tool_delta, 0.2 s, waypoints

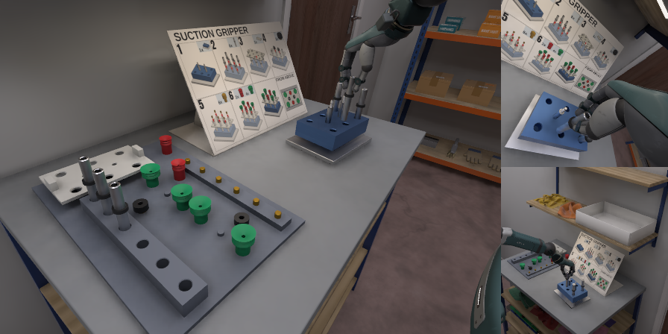R 250 191 676, 0 100 0, -43 0 90, 8, tips 15 36 124, 24 60 125, 6 58 125. Base. Camera 365, 3 54 84, 100 -5 0

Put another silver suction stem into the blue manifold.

R488504500500499501492t501508497i499496499m500496498 B500500501
